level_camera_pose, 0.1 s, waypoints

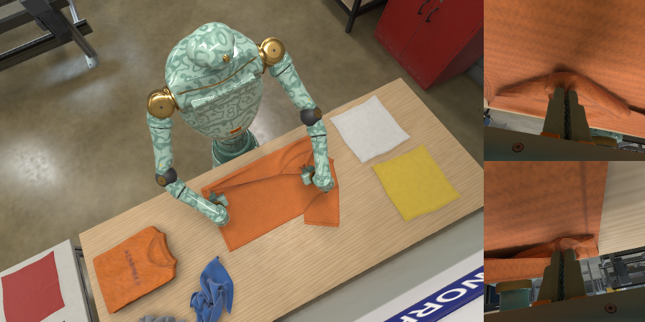R -274 1352 336, -31 71 63, -90 -1 -44, 3. L 198 1343 451, -24 82 52, -90 0 -43, 3. Base. Camera 2189, -9 93 36, 100 9 0
R432838334469571563410499456003 L550836363476582552410500457003 B500500500

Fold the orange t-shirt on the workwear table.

R432838334469571563410499456001 L550835363476582552410501457000 B499500500
